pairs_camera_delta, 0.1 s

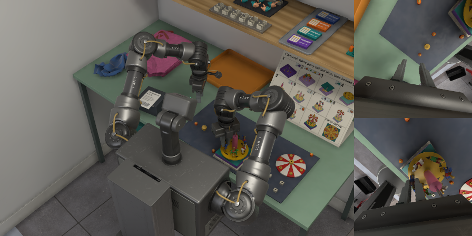R 208 107 1928, 5 70 71, 94 -27 20, 11. L 106 -97 2066, 5 70 71, -26 70 -67, 34. Base. Camera 1566, -5 -70 -71

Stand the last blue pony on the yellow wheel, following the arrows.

R: position x=+0 y=+6 z=+7 grip=-4 | L: position x=+0 y=+0 z=+0 | base forward=+0 left=+0 turn_left=+0.0
